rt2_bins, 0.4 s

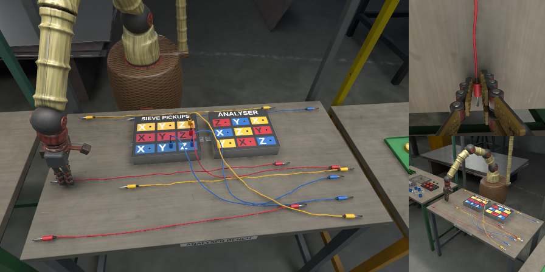R 633 -243 23, 1 -17 -99, 100 2 1, 13. Base. Camera 1169 145 809, -66 10 -75, 11 99 3

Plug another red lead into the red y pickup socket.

0 125 139 165 164 128 128 255 128 128 128
